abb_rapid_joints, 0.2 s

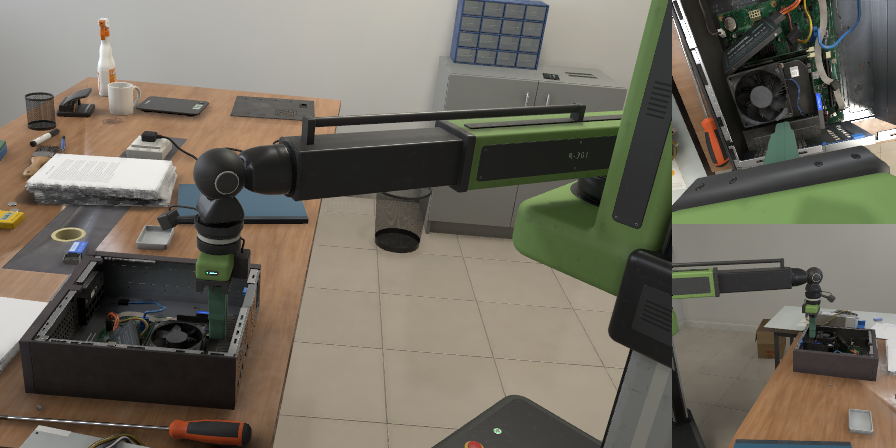R joints -71 257 0 -90 26, 298 737 80, 0 0 -100, 71 -70 0, 0. Torso joints 586. Camera -467 1275 689, 64 -65 -41, -69 -72 8
MoveAbsJ [-71.5,257.5,-0.2,-90.0,26.1], vmax, fine, tool0;
g_MoveTo 0.0;
Set_torso [585.9];

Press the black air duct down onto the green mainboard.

MoveAbsJ [-71.5,257.3,-0.3,-90.0,26.1], vmax, fine, tool0;
